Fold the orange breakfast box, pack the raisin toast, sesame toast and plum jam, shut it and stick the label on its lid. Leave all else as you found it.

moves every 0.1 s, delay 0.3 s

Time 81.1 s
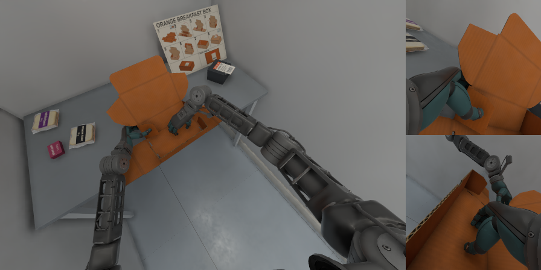C560 R473654346491599513415499447045t515517624i521577625m504577625r488577622e565614300 L431648346562539568575496434047t517485624i521423625m504423625r487422622e427641207

L499501501
L501499494
Ri500507501 L503497487t499497500
L504495481
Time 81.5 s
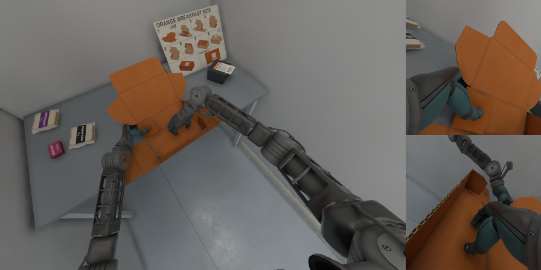C560 R473654346491599513415499447045t515517624i521577625m504577625r488577622e565614300 L430649349562538568575496434047t516485624i521423625m504423625r487422622e425640210

Ri500506501 L505494477
L506495477499500502500
L508498479498500503500
L509501481498500504500
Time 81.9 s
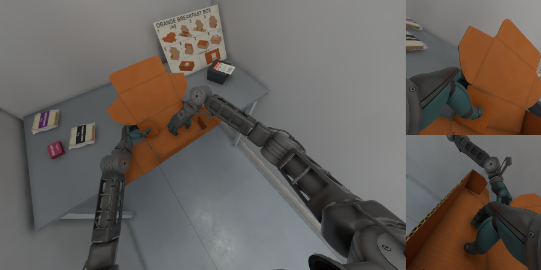C560 R473654346491599513415499447046t515517624i521578625m504577625r488577622e565614299 L431647343562539569575496434044t515483624i521423625m504423625r487422622e427642204

L510503482498501505500
L509503484498501505500
Rt500501501i500505502 L508503486498501504500t500501500
L505503491i500502500
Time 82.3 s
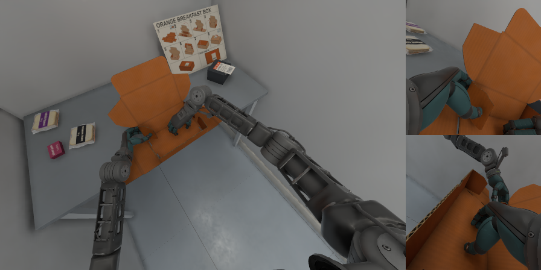C560 R473654346491599513415499447046t515516624i521577625m504577625r488577622e565614299 L434647335560543567575498434044t515482624i521422625m504423625r487422622e429645197

L502502495499500501500
L499502500
Rt500500499 L498502502m500502500r500502500
Ri499506500 L497503503
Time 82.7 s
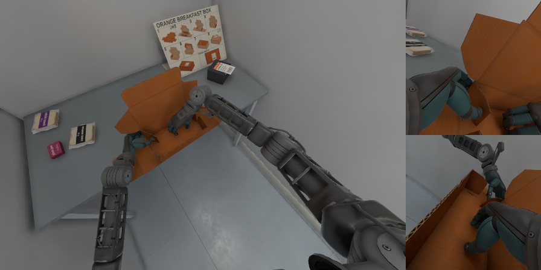C560 R473654346491599513415499447045t515517625i521576626m504577625r488577622e565614299 L436647332558547566575500434045t515483624i521423625m504422625r487421622e430646195

L496502503r500501500
L494501502
L491500500500500501500t501500500
Ri500506501 L489499497499500502500m500499500
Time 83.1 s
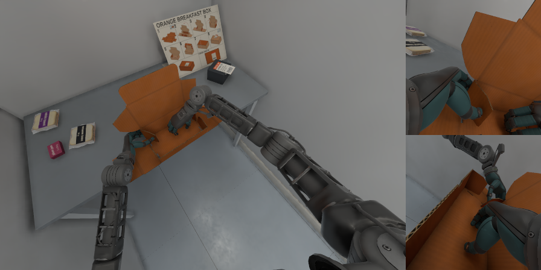C560 R473654346491599513415499447044t515517624i521577625m504577625r488577622e565614300 L435648333558547566575500434044t515483624i521423625m504423625r487423622e429645196

L487497494499500502500
L487496493499500503500
L486497493
L487497493499501503500
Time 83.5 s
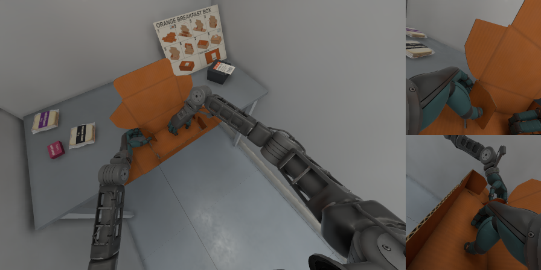C560 R473654346491599513415499447045t515517624i521577625m504577625r488577622e565614299 L432648333558549566575501434045t515483624i521423625m504423625r487423622e426644196

L486496493e485495495
Ri500505501 L486496493499500503500e486495495
L487497493
L492499495500500502500
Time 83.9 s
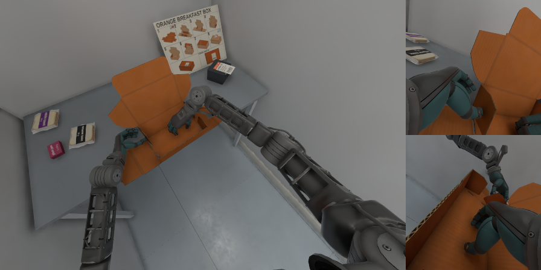C560 R473654346491599513415499447045t515517624i521577625m504577625r488577622e565614299 L426646331556551565574503433045t515483624i521424625m504423625r487423622e422642194

hold
Ri501505501
hold
hold
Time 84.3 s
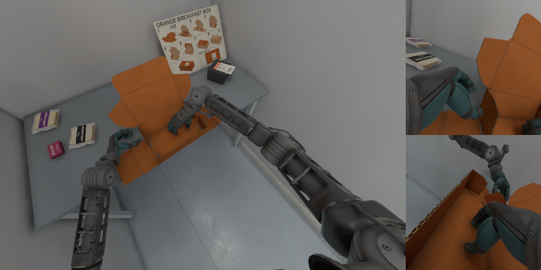C560 R473654346491599513415499447045t515517624i521577625m504577625r488577622e565614300 L423645329555553565574505433045t515483624i521424625m504423625r487423622e419641193

Le505502501
Le515506503
Ri500505502 Le523509505
Le526510506
L500501498e519507505
Ri499506501 Le509503503
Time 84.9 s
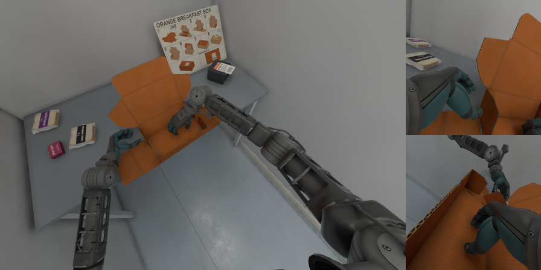C560 R473654346491599513415499447045t515517624i522577625m504577625r488577622e565614299 L423645329555553565574505433045t515483624i521424625m504423625r487423622e424643194

hold
hold
L497500481491506507500t500512500i500488500m500488500r500488500
L495500464483510514500t500516500i500484500m500484500r500484500
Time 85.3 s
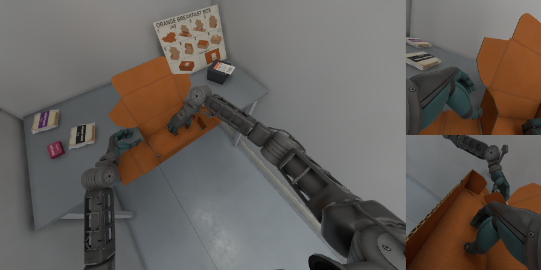C560 R473654346491599513415499447045t515517624i521577626m504577625r488577622e565614299 L423645329555553565574505433045t515483624i521424625m504423625r487423622e428645195

L497500451481510521500m500487500
Ri500504500 L506504449485507524500
L519507450491502527500
L527509453497497529500
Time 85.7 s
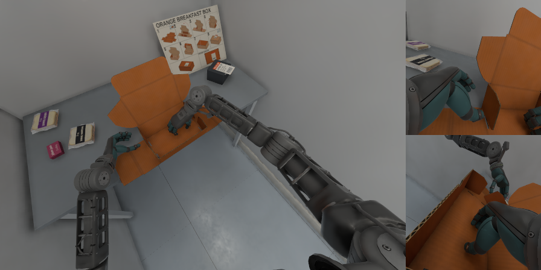C560 R473654346490599513415499447045t515517624i521577626m504577625r488577622e565614299 L421646320552568552568504427069t515495625i521411626m504410625r487410622e419642189

Ri500506501 L532509454500495530500
L533509455502495530500
L531512457504495530500e529504456
Rt500499501 L529516460507495529500e528499454
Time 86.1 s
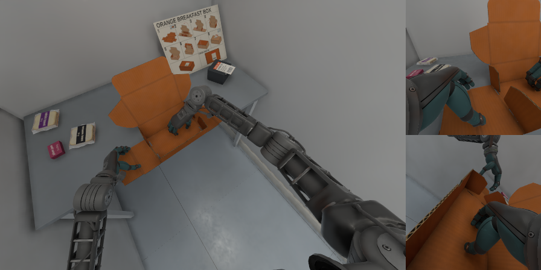C560 R473654346491599513415499447045t515517624i521577625m504577625r488577622e565614300 L427649301522587544563521425076t515499624i521408625m504407625r487407622e423644174

L525522465510497527500e523494454
L523528470513500525500e506489463
L518537477516502523500e489488478
Rt500498500i500505502 L512543483518502522500e486493493
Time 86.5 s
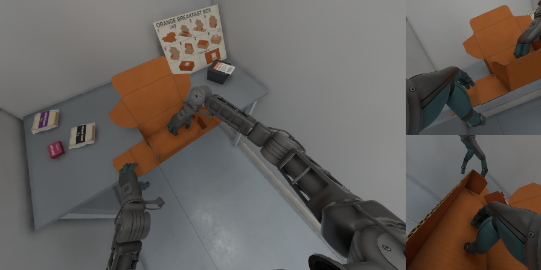C560 R473654346491599513415499447044t515518624i521577625m504577625r488577622e565614300 L438653285483585550554551433076t515499624i521408625m504407625r487407622e434644156

L503544496517502517500
L495542512515501512500
L487528526512501507500
Rt500501500 L483512532508500505500
